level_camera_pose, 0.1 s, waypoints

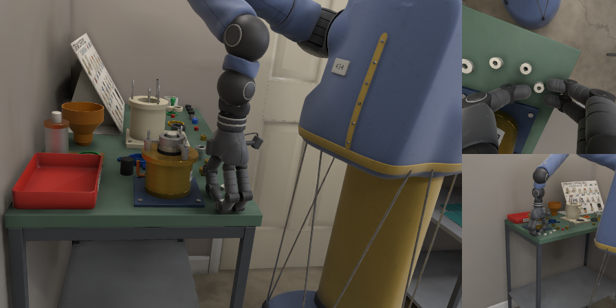R 28 398 796, 0 100 1, 48 0 -88, 23, tips 0 -25 158, 15 22 160, -15 19 160. Camera 400, 4 33 94, 99 -13 0
R507600449500600501548500412023t500500500i500500500m500500500

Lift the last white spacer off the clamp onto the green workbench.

R507599449500600501548500412025t500499500i500502501m500502501
